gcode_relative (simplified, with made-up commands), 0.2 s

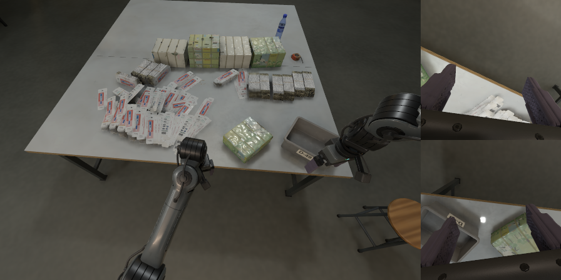R 362 -450 403, 0 0 -100, 0 100 0, 94. L 463 -20 311, 0 0 -100, 0 100 0, 94. Base. Camera 226 -15 972, 49 -12 -86, -23 -97 0

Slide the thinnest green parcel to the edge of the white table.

M100 (base) 3.4 -15.5 6.8
